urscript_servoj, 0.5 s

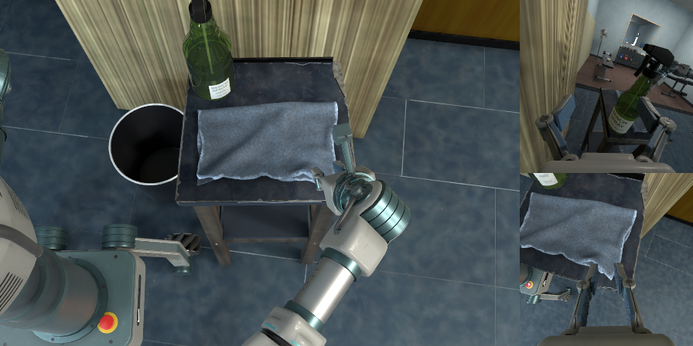R joints 96 0 -90 52 -63 68 -60, 582 152 823, -17 54 -82, 96 28 -2, 27. L joints -36 21 76 136 -65 50 -27, 292 487 958, 98 -21 -7, -18 -95 27, 96. Torso joints 221. Camera 464 -155 1717, 0 33 -95, 100 -3 -1
servoj([1.6699, -0.0044, -1.5794, 0.9037, -1.0927, 1.1940, -1.0548]) # right
rq_move(184) # right
servoj([-0.6295, 0.3668, 1.3313, 2.3721, -1.1431, 0.8792, -0.4768]) # left
rq_move(0) # left
set_torso([0.221])

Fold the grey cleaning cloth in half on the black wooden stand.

servoj([1.6632, -0.0352, -1.5685, 0.8275, -1.0857, 1.2266, -1.1327]) # right
servoj([-0.6290, 0.3660, 1.3315, 2.3732, -1.1422, 0.8796, -0.4775]) # left
